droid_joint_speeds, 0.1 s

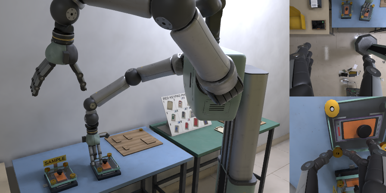R joints 71 26 -102 57 -63 -4 8, 605 -244 846, 0 -1 -100, -41 91 -1, 21, tips 0 -21 144, 23 77 145, 0 18 146, -23 86 142. L joints 143 37 -124 86 -79 39 164, 591 258 1387, 20 -17 -97, -87 -49 -9, 126, tips 0 76 145, 23 -74 147, 0 -74 147, -23 -74 147. Torso joints 881. Base. Camera 337 1012 1588, -2 -96 -29, -100 1 1

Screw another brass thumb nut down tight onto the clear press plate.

[-0.26, 0.02, 0.60, -0.15, -0.26, -0.36, 1.86, 0.95, 0.000, 0.000, 0.000, 0.000, 0.000, 0.000, 0.000, 0.000, 0.000, 0.000, 0.000, 0.000, 0.00, -0.01, 0.00, -0.01, 0.00, 0.00, 0.00, 0.00, 0.000, 0.000, 0.000, 0.000, 0.000, 0.000, 0.000, 0.000, 0.000, 0.000, 0.000, 0.000, -0.002, 0.000, 0.000, 0.00]
